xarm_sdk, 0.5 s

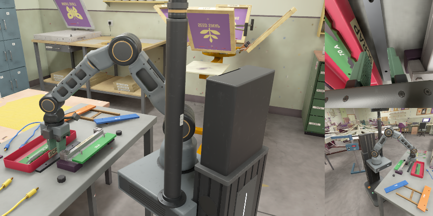R 425 293 46, 5 2 -100, -93 -36 -5, 31. Base. Camera -509 686 586, 64 -67 -37, -72 -69 1
arm.set_servo_cartesian([425.5, 292.6, 46.4, -177.0, 0.2, -68.6])
arm.set_gripper_position(279)
base.move(0.0, 0.0, 0.0)

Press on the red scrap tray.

arm.set_servo_cartesian([427.6, 293.8, 44.7, -178.1, 0.1, -68.6])
arm.set_gripper_position(280)
base.move(0.2, 0.0, 0.0)
